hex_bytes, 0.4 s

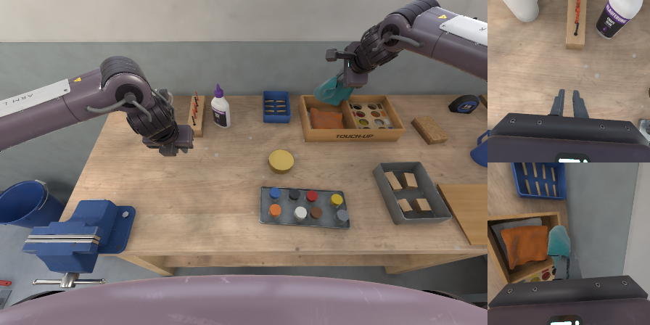R 307 432 612, 0 81 59, 0 -59 81, 3. L -182 503 382, 0 94 33, 100 0 -1, 16. Base. Head 0 56. Camera 609, 0 83 55, 100 0 0

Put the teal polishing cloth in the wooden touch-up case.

80382E8AA800800800FFF800800800800800800DB7800800800800800
